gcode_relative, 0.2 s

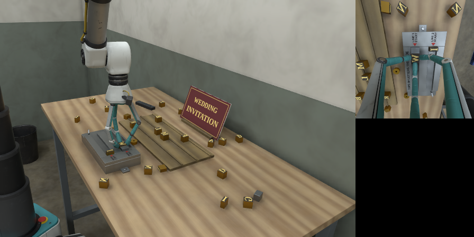R 161 -497 53, -3 -3 -100, -56 83 -1, 18, tips 0 -17 200, 16 11 200, -8 5 197. Base. Camera -489 -1112 529, 78 48 -40, 53 -85 3

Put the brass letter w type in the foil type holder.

G91 G1 X-0.3 Y0.0 Z-0.4 A0.0 B0.0 C0.0 S19.5
M100 (thumb) 0.0 -6.3 1.1
M100 (index) 7.1 9.5 3.0
M100 (middle) -3.0 0.8 0.8
